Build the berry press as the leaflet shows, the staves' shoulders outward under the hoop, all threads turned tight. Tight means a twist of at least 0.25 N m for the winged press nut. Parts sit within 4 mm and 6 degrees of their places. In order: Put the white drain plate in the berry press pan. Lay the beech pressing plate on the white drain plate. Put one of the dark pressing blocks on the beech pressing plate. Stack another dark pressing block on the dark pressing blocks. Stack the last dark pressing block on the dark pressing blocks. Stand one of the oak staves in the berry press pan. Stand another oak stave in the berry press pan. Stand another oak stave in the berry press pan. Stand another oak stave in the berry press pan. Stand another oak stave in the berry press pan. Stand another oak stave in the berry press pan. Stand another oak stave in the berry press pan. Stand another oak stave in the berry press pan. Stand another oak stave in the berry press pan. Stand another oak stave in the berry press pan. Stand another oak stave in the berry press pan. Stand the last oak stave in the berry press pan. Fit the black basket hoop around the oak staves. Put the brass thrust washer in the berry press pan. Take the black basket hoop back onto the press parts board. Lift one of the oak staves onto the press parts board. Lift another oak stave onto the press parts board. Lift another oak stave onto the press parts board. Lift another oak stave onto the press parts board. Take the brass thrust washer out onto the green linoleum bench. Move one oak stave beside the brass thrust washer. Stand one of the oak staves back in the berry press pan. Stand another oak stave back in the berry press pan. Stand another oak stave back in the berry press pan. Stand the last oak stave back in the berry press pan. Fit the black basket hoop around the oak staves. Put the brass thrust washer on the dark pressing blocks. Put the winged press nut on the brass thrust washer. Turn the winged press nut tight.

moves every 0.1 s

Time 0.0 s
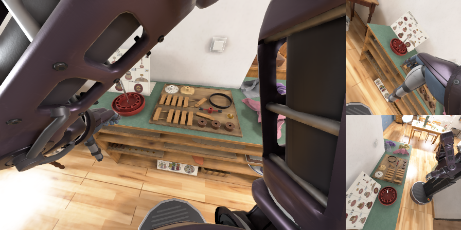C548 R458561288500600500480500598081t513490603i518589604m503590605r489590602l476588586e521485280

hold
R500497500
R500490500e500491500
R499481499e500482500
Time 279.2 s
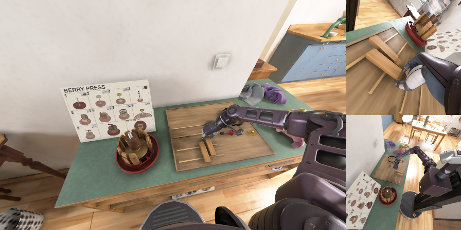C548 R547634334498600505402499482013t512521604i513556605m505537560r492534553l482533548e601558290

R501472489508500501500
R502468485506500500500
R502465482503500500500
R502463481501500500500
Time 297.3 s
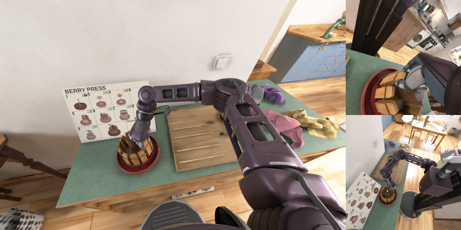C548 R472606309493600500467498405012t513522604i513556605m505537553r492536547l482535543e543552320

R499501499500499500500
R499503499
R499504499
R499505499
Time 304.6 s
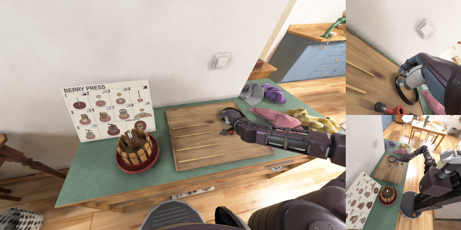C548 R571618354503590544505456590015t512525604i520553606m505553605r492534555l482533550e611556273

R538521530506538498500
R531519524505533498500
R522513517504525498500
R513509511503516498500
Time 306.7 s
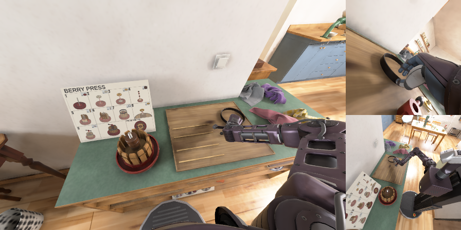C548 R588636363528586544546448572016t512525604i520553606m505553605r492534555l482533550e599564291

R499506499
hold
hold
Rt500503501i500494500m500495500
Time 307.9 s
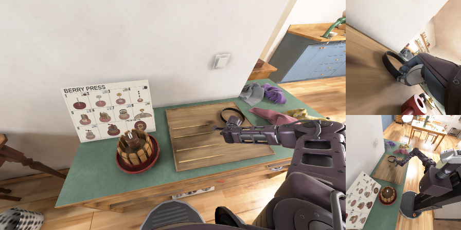C548 R588638363528586543546449572000t513533604i522544606m506545605r492534553l482533549e599565291

Rt504531483l501500498
R499497499i494484493r499500498l501501498
R499493499t505529484m500485490r499500498
R500486499r500500498l500500498e504493497
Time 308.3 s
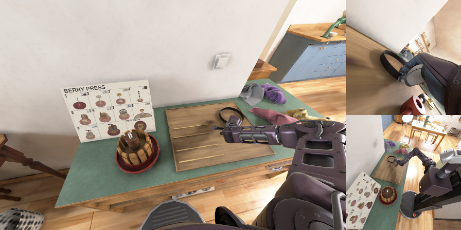C548 R588636363527586543546449573000t511534604i519544606m504545605r491534551l482534546e599565291

R500476500e508487493
R500468499t507529484i497483492r500500498l500500498e509484492
R499468499e510487489
R499475499e507490492
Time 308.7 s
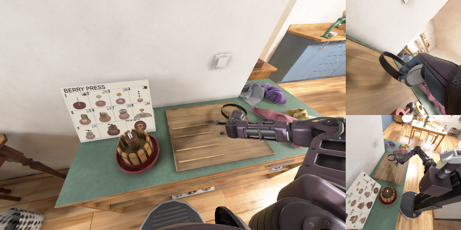C548 R588626363528586543546449572000t511534604i519544606m504546605r492534549l482534544e602560288

R499486499r500501498l500501499e504495495
hold
hold
hold
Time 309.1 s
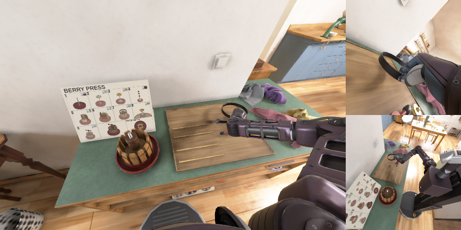C548 R588624363527586543546449573000t511534604i519544606m504546605r492535547l482535543e603558287

Re501503498
R499499500e503508494
Rm500484490r500501499l500500499e504513491
R500499499501500499500e504514490
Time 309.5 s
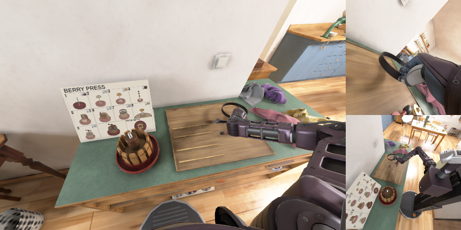C548 R588624363527586543546449573000t511534604i519544606m504546605r492535547l482535543e604561285

Re503514491
R499498499e503513491
Re502513492
Re502513491
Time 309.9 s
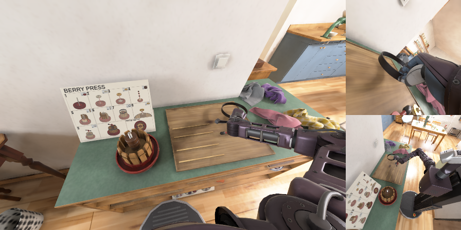C548 R588623363528586543546448572000t511534604i519544606m505546605r492536546l481535543e605566282

Re502512491
Re501514491
Re501514491
Re500515491
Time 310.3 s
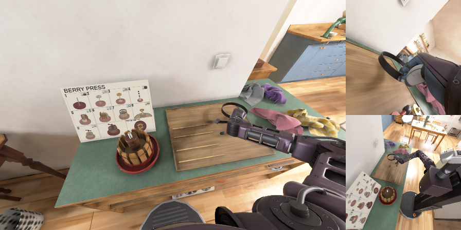C548 R588624363528586543546449572000t511534604i519544606m505546605r492536546l481535543e606571278

hold
hold
hold
R498498500501499500500t508529484m499484489
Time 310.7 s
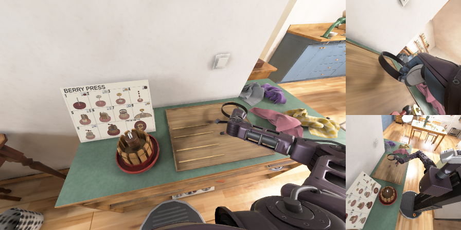C548 R588624363528586543546448572000t511534604i519544606m505546605r492536546l481535543e605574277

R493494499501497500500
R486487498501494500500
R474477496501488500500
R463469496501483500500
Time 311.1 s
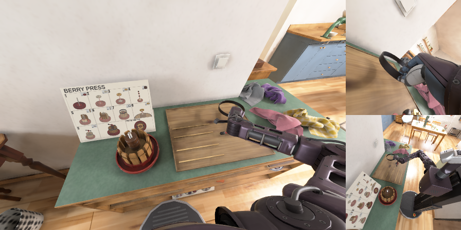C548 R581618362523586547538448577000t512534604i519544606m506546605r492536546l481535543e606572276

R452460495501478500500
R446456495501475501500
R443452495501473501500
R443452495501473501500
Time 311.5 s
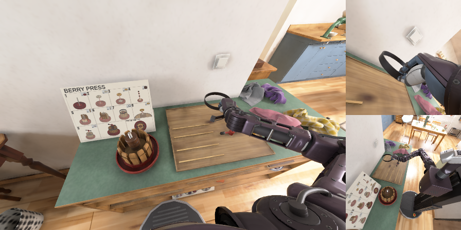C548 R560601360506585552512448585000t512534604i519544606m506546605r492536546l481535543e608566276

R443452495502473501500
R442453495501472501500
R441455494501472502500
R440459492501471502500
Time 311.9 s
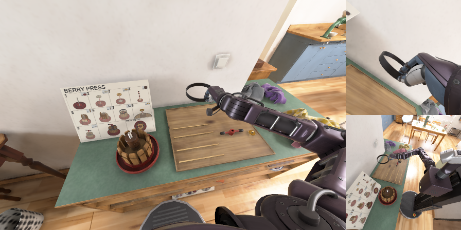C548 R538584358486585551482447583000t512534604i519544606m506546605r492536546l481535543e607564280

R439469486501470502500e490496518
R439478479500468502500t508529484i497484492m498483489e492495516
R440488469500467502500e492496514
R441494461500465502500
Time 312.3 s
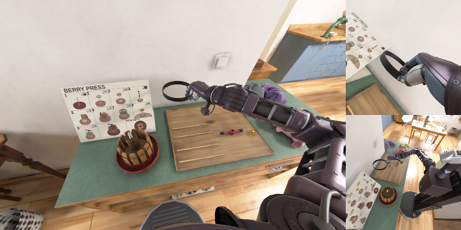C548 R518577351468585542454447571000t512534604i519544606m505545605r492536546l481535543e603562286

R442498456500465502500
R442499454499465502500
R442500453499465502500
R443501453499465502500
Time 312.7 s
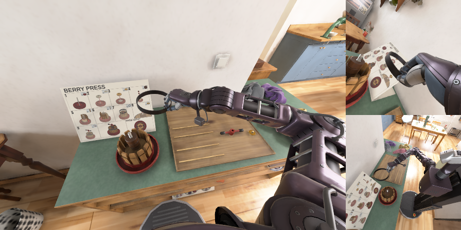C548 R493577331450585520425447540000t515534604i519545606m505543604r492536546l481535543e597563294

R448508457499468502500t504528484i497482491m499486490
R454516463499473502500
R465528473499480501500
R476537481499486501500i496483492m500487491
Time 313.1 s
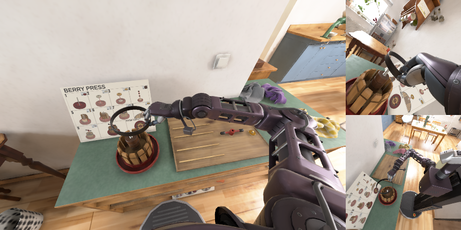C548 R478585317446584501417447514000t514534604i520545606m504544604r492536546l481535543e587566303

R488542489
R495541494500497501500
R498534497t503528485i495485493e499512496
R499526499e499508497
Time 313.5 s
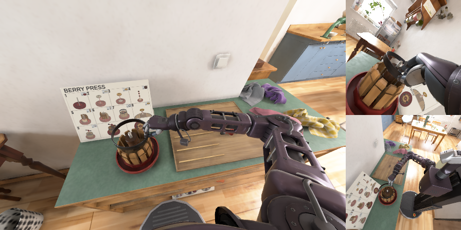C548 R475600315446584498417446511000t514533604i523544605m504544604r492536546l481535543e584574303

R499517499500500500500
R499510499t504529485i493489495
R499504499
hold
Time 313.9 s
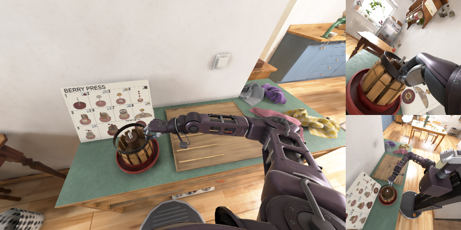C548 R475604316446584498416446511000t512535604i519546606m504546605r492536546l481535543e583576302

R500499499500500501500i496483492m500484490
Rt505526486i497480490
hold
Rt503527486i495481491
